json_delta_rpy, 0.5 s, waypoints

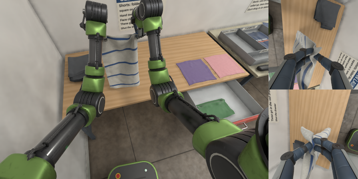R 767 -146 1296, 34 -1 -94, -90 -30 -33, 0, tips 0 -9 143, 12 8 144, -12 8 144. L 767 52 1297, 34 0 -94, 93 15 34, 0, tips 0 7 145, 12 -8 146, -12 -9 146. Base. Head -10 55. Camera 104 -9 1712, 56 -10 -82, -17 -99 0

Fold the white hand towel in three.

{"right": {"position": {"x": 0.7, "y": -1.7, "z": -0.5}, "rotation": {"roll": 0.2, "pitch": 0.0, "yaw": 0.0}, "thumb": {"thumb_x": 0.0, "thumb_y": 17.3, "thumb_z": -9.3}, "index": {"index_x": 0.0, "index_y": -12.1, "index_z": -4.8}, "middle": {"middle_x": 0.0, "middle_y": -13.2, "middle_z": -6.0}}, "left": {"position": {"x": 0.7, "y": -1.8, "z": 0.1}, "rotation": {"roll": 0.1, "pitch": 0.0, "yaw": 0.0}, "thumb": {"thumb_x": 0.0, "thumb_y": -23.2, "thumb_z": -14.0}, "index": {"index_x": 0.0, "index_y": 18.7, "index_z": -8.9}, "middle": {"middle_x": 0.0, "middle_y": 19.4, "middle_z": -9.1}}, "base": {"forward": 83.8, "left": -93.7, "turn_left": 1.6}, "head": {"pan": 0.0, "tilt": 0.1}}
